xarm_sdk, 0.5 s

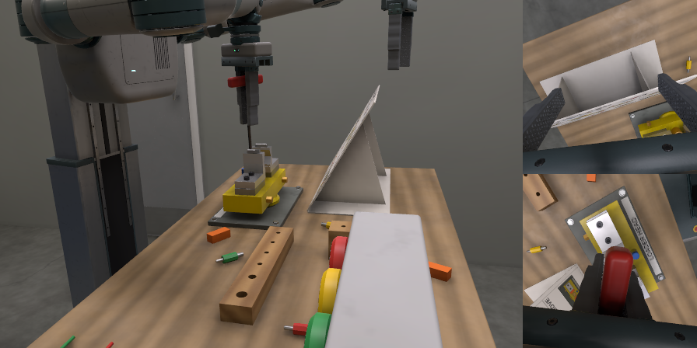R 425 -27 233, 0 0 -100, -91 41 0, 17. L 706 219 339, 0 0 -100, 0 -100 0, 128. Base. Camera 915 -899 387, -45 85 -27, 89 46 -4
right.set_servo_cartesian([424.9, -27.0, 232.7, 179.7, 0.1, -114.5])
right.set_gripper_position(114)
left.set_servo_cartesian([706.1, 218.7, 339.0, -180.0, 0.1, 0.1])
left.set_gripper_position(850)
base.move(0.0, 0.0, 0.0)

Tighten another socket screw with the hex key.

right.set_servo_cartesian([417.5, 10.2, 251.9, 179.6, -0.1, -49.0])
right.set_gripper_position(0)
left.set_servo_cartesian([706.3, 218.7, 338.7, -179.9, 0.1, 0.0])
base.move(0.1, 0.0, 0.0)
